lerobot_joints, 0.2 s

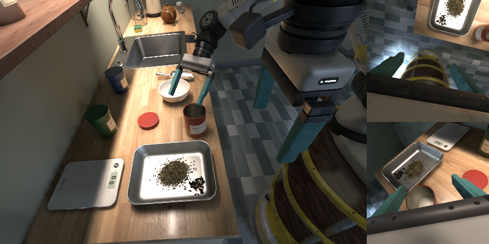R joints 22 27 0 93 51 55 -105, 697 -218 1080, 45 62 -64, 80 -60 -3, 110. L joints -16 14 1 79 -9 90 17, 546 82 1242, 0 0 -100, 0 -100 0, 110. Camera 685 285 1487, 4 -68 -73, -100 3 -9
{"right_j1.pos": 21.8, "right_j2.pos": 27.4, "right_j3.pos": 0.2, "right_j4.pos": 92.9, "right_j5.pos": 51.0, "right_j6.pos": 55.4, "right_j7.pos": -105.1, "right_grip.pos": 100, "left_j1.pos": -15.9, "left_j2.pos": 14.0, "left_j3.pos": 0.8, "left_j4.pos": 78.7, "left_j5.pos": -9.0, "left_j6.pos": 89.8, "left_j7.pos": 16.8, "left_grip.pos": 100}

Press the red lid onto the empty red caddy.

{"right_j1.pos": 14.0, "right_j2.pos": 31.2, "right_j3.pos": -6.6, "right_j4.pos": 83.2, "right_j5.pos": 43.6, "right_j6.pos": 54.0, "right_j7.pos": -90.5, "right_grip.pos": 100, "left_j1.pos": -15.9, "left_j2.pos": 14.0, "left_j3.pos": 0.8, "left_j4.pos": 78.7, "left_j5.pos": -9.0, "left_j6.pos": 89.8, "left_j7.pos": 16.8, "left_grip.pos": 100}
